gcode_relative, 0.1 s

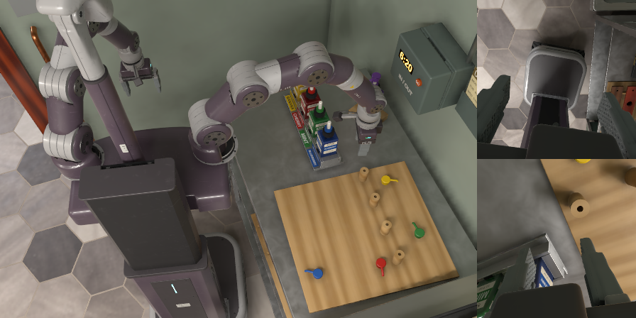R 129 -640 155, 0 1 -100, -100 9 0, 50. L 411 46 218, 0 0 -100, 0 -100 0, 94. Base. Camera -753 -278 1511, 55 2 -84, -9 -99 -8

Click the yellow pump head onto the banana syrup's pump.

T1 G91 G1 X-10.5 Y-13.6 Z-14.2 A0.0 B0.0 C1.2 S49.8
